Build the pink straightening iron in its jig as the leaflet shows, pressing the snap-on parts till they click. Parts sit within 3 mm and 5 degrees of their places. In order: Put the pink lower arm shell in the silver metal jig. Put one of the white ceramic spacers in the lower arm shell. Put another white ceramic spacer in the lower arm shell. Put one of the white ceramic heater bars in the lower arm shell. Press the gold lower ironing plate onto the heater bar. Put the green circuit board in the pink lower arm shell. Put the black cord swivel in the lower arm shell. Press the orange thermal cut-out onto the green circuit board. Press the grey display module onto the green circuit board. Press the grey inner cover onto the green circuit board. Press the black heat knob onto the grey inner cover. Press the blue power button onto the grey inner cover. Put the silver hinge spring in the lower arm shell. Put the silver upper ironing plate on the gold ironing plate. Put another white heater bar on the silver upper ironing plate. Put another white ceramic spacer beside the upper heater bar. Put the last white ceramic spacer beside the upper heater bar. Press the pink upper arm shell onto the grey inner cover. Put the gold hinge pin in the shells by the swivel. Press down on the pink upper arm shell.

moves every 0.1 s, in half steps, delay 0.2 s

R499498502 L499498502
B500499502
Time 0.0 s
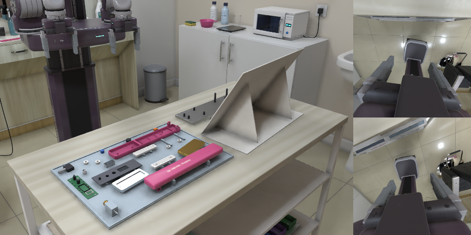C526 R395581554500600500416500446094e365470587 L449586585500600499416500446094e438472624

B501498508
B503496515
B505494523
B506492531
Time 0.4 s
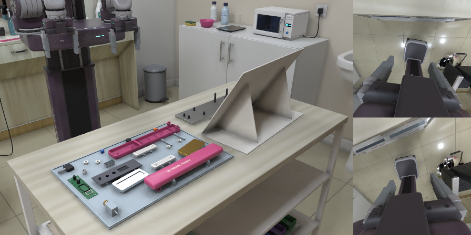C526 R396581554500600500417500444094e366470586 L450586586500600499417500445094e438472624

B508491539
B509489545
B510487552
B512486559
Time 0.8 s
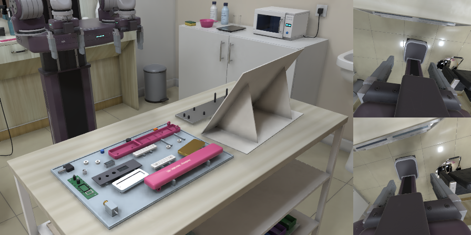C526 R403581551500600500423500436094e369470581 L454586589500600499423500437094e438472626

B513485564
B514483568
L500500500 B515482572
B516482576
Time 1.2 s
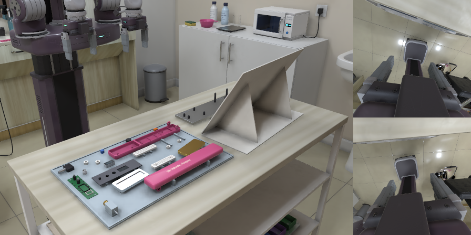C526 R417581549500600500436500424094e378470572 L460586595500600499435500424094e438472628

B516481580
B517480583
B517480584
B517480584
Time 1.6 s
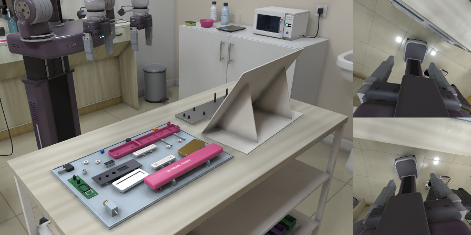C526 R435581549500600500455500411094e391470563 L466586604500600499455500411094e437472631

B517480584
B518479584
B517480582
B516481580
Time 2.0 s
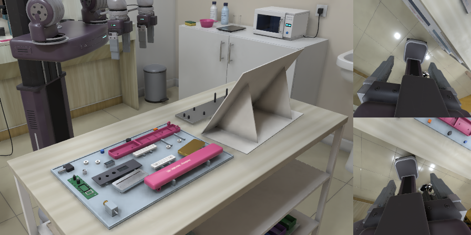C526 R456581556500600500482500402094e412470556 L470586616501600499481500402094e435472635

B516481578
B515482573
B514484569
B513485564
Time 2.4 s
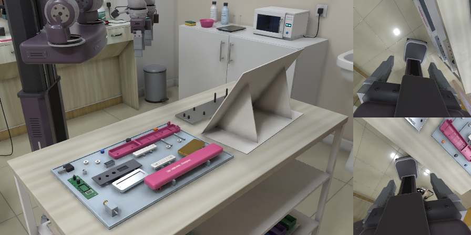C526 R471581565500600500505500400094e428470555 L471586627501600500505500400094e432472637

B512485559
B511487553
B509489546
B508490539
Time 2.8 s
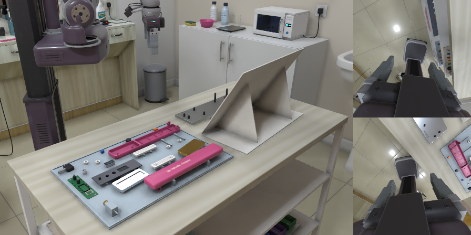C526 R480581573500600500521500402094e438470557 L470586635501600500521500402094e430472638

B506492532
B505494525
B503496517
B502498509
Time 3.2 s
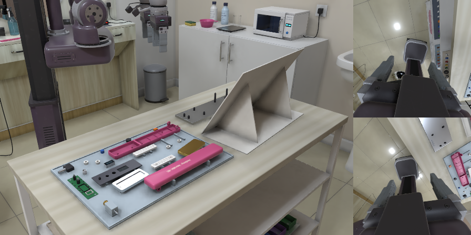C526 R486581580500600500532500405094e447470559 L469587640501600500532500405094e429472639

hold
hold
hold
hold
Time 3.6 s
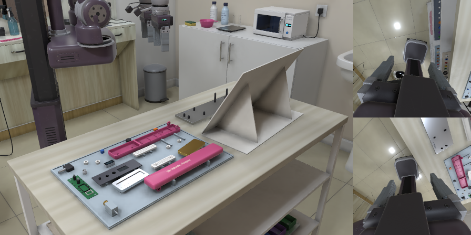C526 R487581581500600500534500406094e449470560 L469586641501600500534500406094e428472639

hold
R500502494500504500500
R500504487500512500500
R502508477500522500500
R505512468500528500500
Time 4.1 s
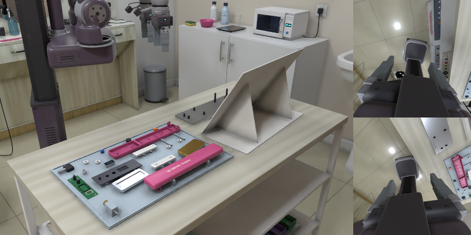C526 R487581581500600500533500406094e449470560 L469586641501600500534500406094e428472639

R508516460500534500500
R507518458498538499500
R507518458498538499500
R507518458498538499500
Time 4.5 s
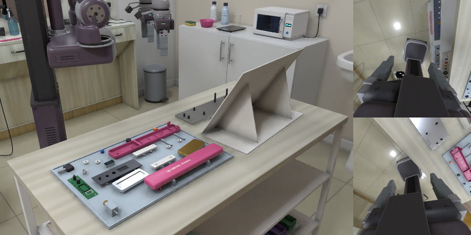C526 R488584575500600501513501401094e451471558 L469586641501600500534500406094e428472639

R507518458498538499500
R508518456499538497500
R510516457499538497500
R507516458498538499500
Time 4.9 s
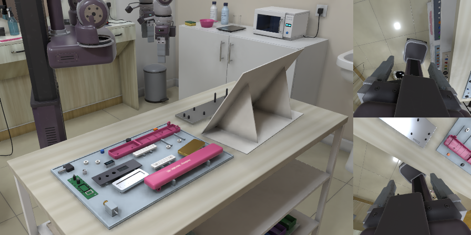C526 R490588565500600500485500401094e455472556 L469586641501600500534500406094e428472639

R507518458498538499500
R510518457498538499500
R508518456500538500500
R506518455500538500500
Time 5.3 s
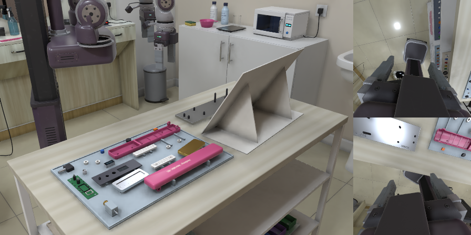C526 R493593555500600500454500411094e460475551 L469586641501600500534500406094e428472639

R504520455498538499500
R501520456498540499500
R499518457498538499500
R494516459498538499500
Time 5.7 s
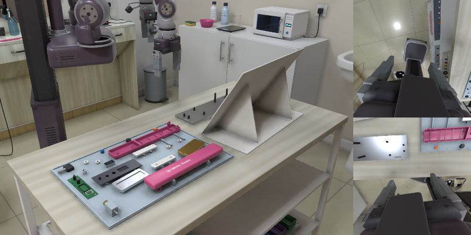C526 R494598545500600501431500428094e465478546 L469586641501600500534500406094e428472639

R491516460498538499500
R490516462498538499500
R488516464498538499500
R486516463498538499500
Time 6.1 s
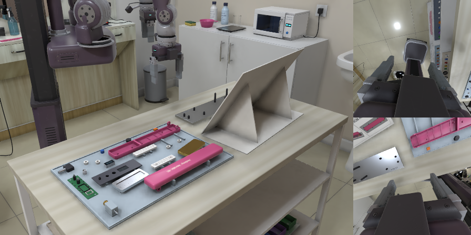C526 R493602536500600501413500451094e467481540 L469586641501600500534500406094e428472639

R482516461498538499500
R482516461498538499500
R482518461498538499500
R483518460498538499500
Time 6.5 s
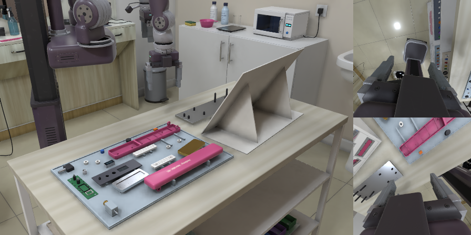C526 R491605529500600500403500474094e468482536 L469586641501600500534500406094e428472639

R483516460500538500500
R483516460499538502500
R483518460497538501500
R482518461498538499500
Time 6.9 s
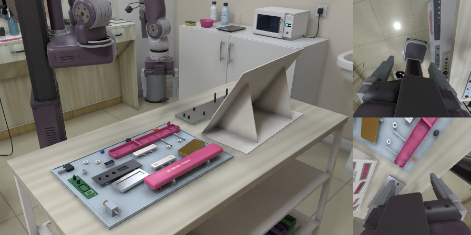C526 R487610519500600501400500506094e469486527 L469586641501600500534500406094e428472639

R482516461498538499500
R480518461498538499464
R483518460498538499500
R484516462500538500500
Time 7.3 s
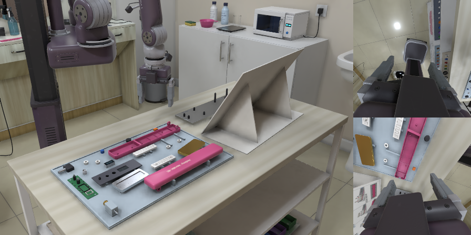C526 R484613512500600500405500531094e469489522 L469586641501600500534500406094e428472639

R486512469499538502500
R489512477497538501500
R489518477498536499500
R488526474498530499500
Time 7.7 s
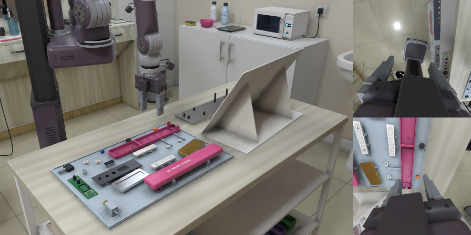C526 R481617503500600501417499556058e468493515 L469586641501600500534500406094e428472639

R486542474500518500500
R489554477
R492546486
R497528497
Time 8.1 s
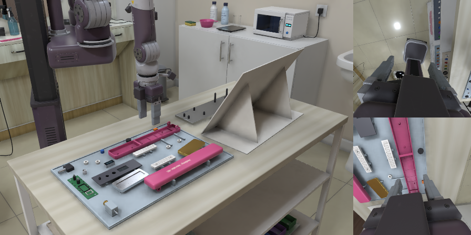C526 R479626497500600501432499573058e469502506 L469586641501600500534500406094e428472639

hold
R497500503498500499500
R497498501
hold
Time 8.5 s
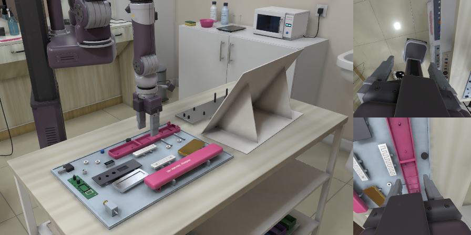C526 R478631496500600500432500573058e470505505 L469586641501600500534500406094e428472639

hold
hold
hold
hold
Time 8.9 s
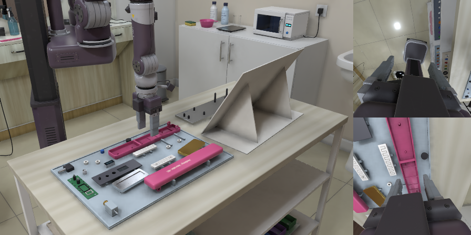C526 R478631496500600500432500573058e470505505 L469586641501600500534500406094e428472639

hold
hold
R497496503
hold
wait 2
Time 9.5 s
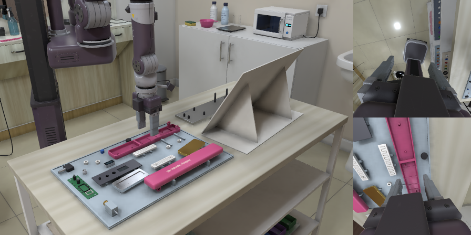C526 R478631496500600500432500573058e470505505 L469586641501600500534500406094e428472639

R502510501e499512502 Le502500501
R504522500e500526504 Le504500501
R504530500499500497500e501532503 Le504500501
R502530501e499532502 Le504500501
R499522502e502524501
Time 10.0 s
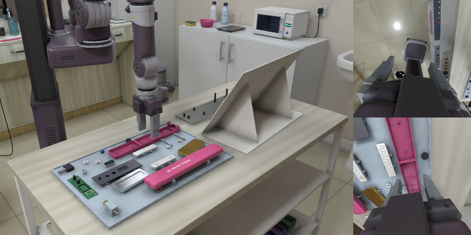C526 R479634496500600500432500573058e470510505 L469586641501600500534500406094e429472639

R497512501e499514504 Le502500501
R497504501e499508502
Re499502502 Le498502499
R500498500
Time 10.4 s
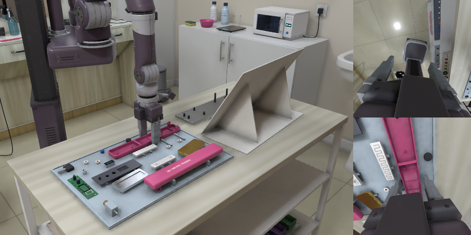C526 R479639496501600500432501573058e470513505 L469586641501600500534500406094e429471639

hold
hold
R497498501500498500460
R499498502500498500460
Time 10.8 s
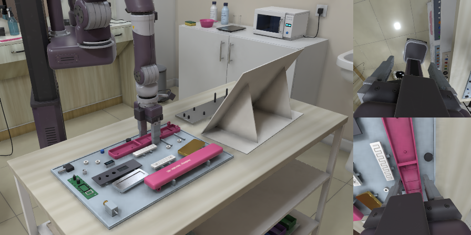C526 R479639496501600500432501573058e470513505 L469586641501600500534500406094e429472639

R499498502500500500460
R499498502498500499490
R497498501498500499490
R497498501500500500490
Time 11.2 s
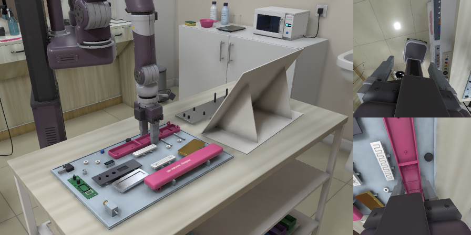C526 R479639496501600500431501573045e470513505 L469586641501600500534500406094e429472639

hold
hold
hold
hold
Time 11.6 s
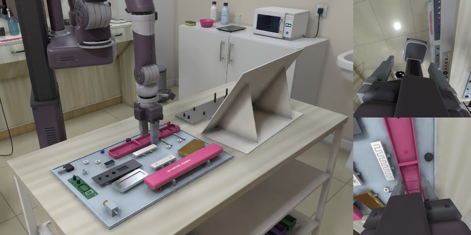C526 R479639496501600500431501573045e470513505 L469586641501600500534500406094e429472639

R497484501
R497466501
R499436504
R502418507
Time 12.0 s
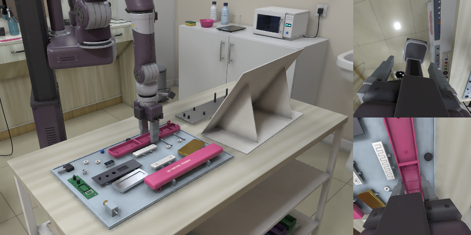C526 R479637496501600499431501573045e470512506 L469586641501600500534500406094e429472639

R512426515500492500500
R521452525502480501500
R523476525501470503500
R520490520500464500500
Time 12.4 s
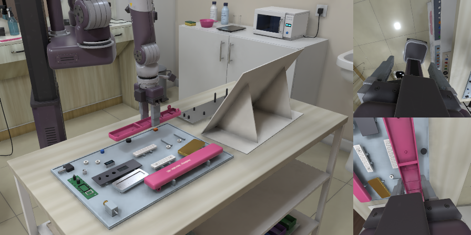C526 R481622498501600499428502570045e466499511 L469586641501600500534500406094e429472639

R521496523501462498500
R522496527500462500500
R525498531500460500500
R527498531500460500500
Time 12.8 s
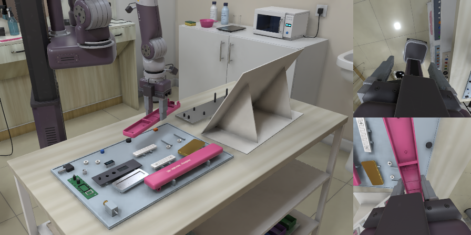C526 R487620504500600499411501545045e469497517 L469586641501600500534500406094e429472639

R527498531502462501500
R525498531503462499500
R525498531501462498500
R525498531501462498500
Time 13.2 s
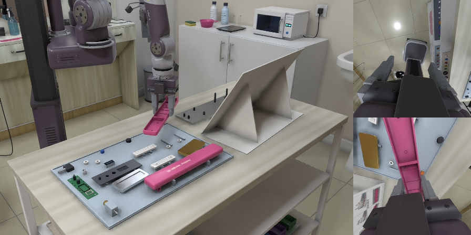C526 R493621510500600500401500517045e473497522 L469586641501600500534500406094e429472639

R526498533500462500500
R527498531500462500500
R527496531500462500500
R525498531503462499500
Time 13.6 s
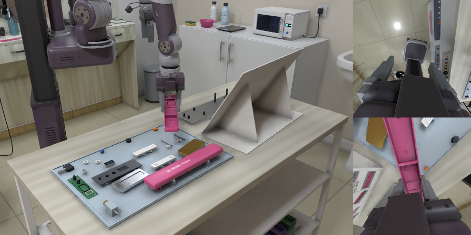C526 R498621516500600499400500492045e476498526 L469586641501600500534500406094e429472639

R525498531503462499500
R525498531500462500500
R527498531500460500500
R525498531501462498500
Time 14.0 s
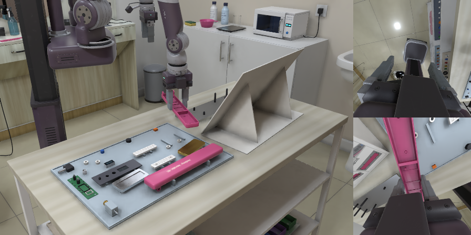C526 R504621523500600500407500464045e479498530 L469586641501600500534500406094e429472639

R526498529501462498500
R525498531500462500500
R527498531503460499500
R527496531501460498500
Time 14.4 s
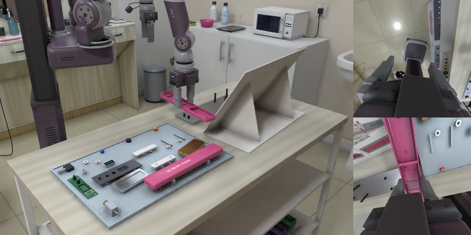C526 R510621529500600500421500438045e482500535 L469586641501600500534500406094e429472639

R528496529500462500500
R525498531500462500500
R525498531501462498500
R525498531501462498500
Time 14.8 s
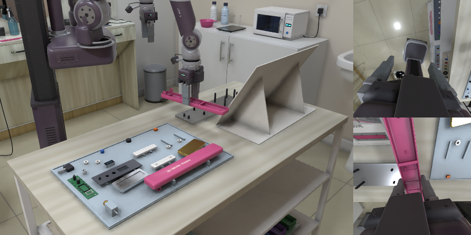C526 R517621537500600500446500416045e486501541 L469586641501600500534500406094e429472639

R525498531500462500500
R527498531500462500500
R527498531500462500500
R528498529501462498500
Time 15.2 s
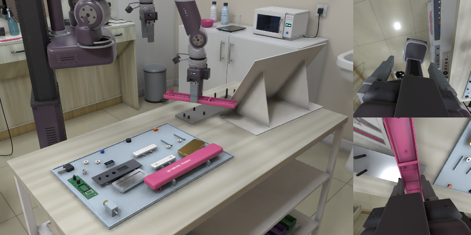C526 R522621542500600500469500405045e488503544 L469586641501600500534500406094e429472639

R525498531501460498500
R527496531501462498500
R525496531500462500500
R527498531500462500500
